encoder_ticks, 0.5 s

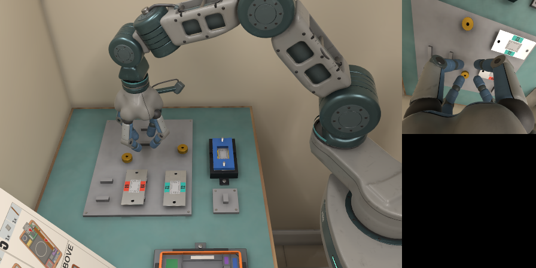R joints 63 -52 35 85 0 60 -73, 573 -234 85, -1 0 -100, 48 88 0, 37, tips 0 -28 157, 28 0 157, 0 28 157, -28 0 157. Torso joints 534. Base. Camera 429 483 761, 0 -74 -68, -100 0 -1
2762,1461,2450,3012,2051,2734,1220,37,0,-28,157,28,0,157,0,28,157,-28,0,157,534,0,0,2048

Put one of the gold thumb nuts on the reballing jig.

2708,1518,2521,2895,2045,2778,1084,38,0,-28,157,28,0,157,0,28,157,-28,0,157,535,0,0,2048
